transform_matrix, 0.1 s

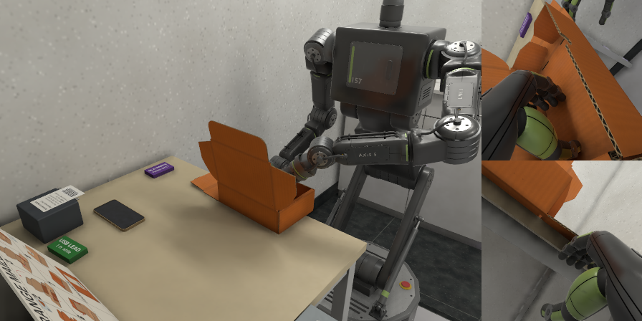R 407 -271 735, 85 -4 -52, 52 -2 85, 67, tips 15 6 124, 21 88 126, 4 88 125, -12 88 122, -27 90 108. L 509 -52 819, 33 -3 -94, 0 100 -3, 60, tips 15 -10 125, 21 -84 126, 4 -84 126, -12 -85 122, -27 -86 109. Base. Camera 1205 485 1402, -65 -61 -44, -68 73 -2
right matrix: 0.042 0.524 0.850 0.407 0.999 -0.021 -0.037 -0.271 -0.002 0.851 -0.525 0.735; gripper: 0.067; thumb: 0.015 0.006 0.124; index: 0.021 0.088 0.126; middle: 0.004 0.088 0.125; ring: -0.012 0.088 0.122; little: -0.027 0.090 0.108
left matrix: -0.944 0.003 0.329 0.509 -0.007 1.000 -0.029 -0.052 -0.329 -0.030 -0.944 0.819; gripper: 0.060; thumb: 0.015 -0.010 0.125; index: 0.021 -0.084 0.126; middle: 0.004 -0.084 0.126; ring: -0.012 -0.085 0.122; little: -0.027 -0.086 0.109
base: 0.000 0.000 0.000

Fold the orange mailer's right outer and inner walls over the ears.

right matrix: 0.042 0.527 0.849 0.407 0.999 -0.020 -0.037 -0.271 -0.003 0.850 -0.527 0.735; gripper: 0.068; thumb: 0.015 0.005 0.124; index: 0.022 0.088 0.125; middle: 0.005 0.089 0.125
left matrix: -0.949 0.002 0.316 0.507 -0.007 1.000 -0.027 -0.051 -0.316 -0.028 -0.948 0.806; gripper: 0.045; thumb: 0.022 -0.016 0.125; index: 0.022 -0.085 0.125
